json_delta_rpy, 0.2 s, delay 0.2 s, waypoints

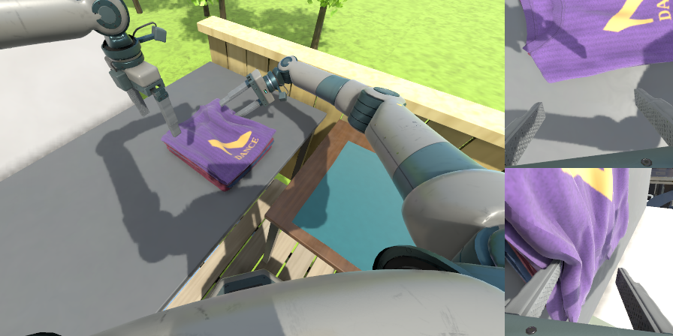R 750 -59 914, -6 88 -47, -5 47 88, 79. L 599 150 1033, 0 0 -100, -75 -66 0, 128. Base. Head -12 55. Camera 124 -15 1419, 56 -12 -82, -21 -98 0

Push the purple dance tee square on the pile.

{"right": {"position": {"x": -2.5, "y": 3.7, "z": -0.9}, "rotation": {"roll": 0.0, "pitch": 0.2, "yaw": 0.5}, "grip": 0.62}, "left": {"position": {"x": 0.1, "y": 0.2, "z": -0.1}, "rotation": {"roll": 0.2, "pitch": 0.2, "yaw": 0.1}}, "base": {"forward": -0.1, "left": 0.0, "turn_left": 0.0}, "head": {"pan": -0.1, "tilt": -0.1}}
